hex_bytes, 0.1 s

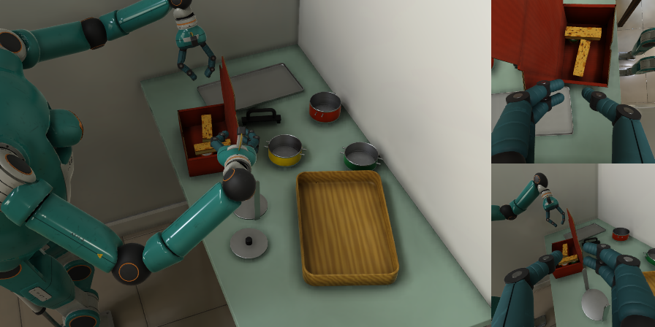R -52 1070 1146, -6 28 96, 99 13 2, 30, tips 0 -24 145, 12 23 147, -12 23 147. L -166 1182 1546, 20 91 -35, -96 11 -25, 25, tips 0 21 144, 12 -21 146, -12 -21 146. Base. Camera 2151, -2 71 70, 100 2 0

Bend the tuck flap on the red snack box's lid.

84880D8DC7F476C75AC318008008008008008008008008007B075176585B86A7E9CA98008518158007C280C8007C380C800800800
